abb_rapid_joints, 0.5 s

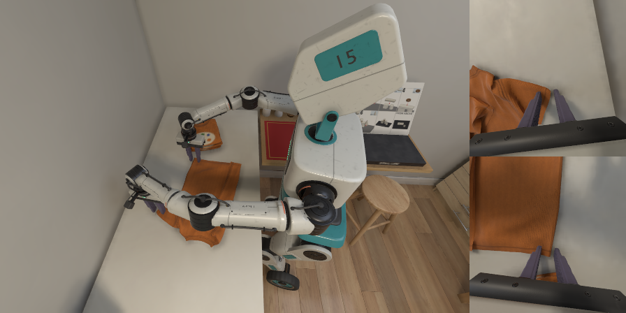R joints 90 5 -106 46 -77 80 -55, 592 -74 794, -3 0 -100, 100 8 -3, 32. L joints 90 18 -107 39 104 -81 -66, 629 242 796, -3 0 -100, 100 8 -3, 32. Torso joints 288. Base. Camera 197 559 1675, 17 -62 -77, -96 -29 1
T_ROB_R: MoveAbsJ [90.4,5.0,-106.4,46.3,-77.2,79.6,-54.6], vmax, fine, tool0;
T_ROB_R: g_MoveTo 32.2;
T_ROB_L: MoveAbsJ [89.6,18.3,-106.5,38.5,103.5,-81.0,-66.3], vmax, fine, tool0;
T_ROB_L: g_MoveTo 32.4;
Set_torso [287.8];
Set_base [0.0,0.0,0.0];

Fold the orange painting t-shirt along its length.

T_ROB_R: MoveAbsJ [90.7,6.3,-106.6,49.3,-77.5,79.1,-52.9], vmax, fine, tool0;
T_ROB_R: g_MoveTo 17.0;
T_ROB_L: MoveAbsJ [89.9,19.7,-106.6,41.6,103.2,-80.6,-64.7], vmax, fine, tool0;
T_ROB_L: g_MoveTo 17.5;
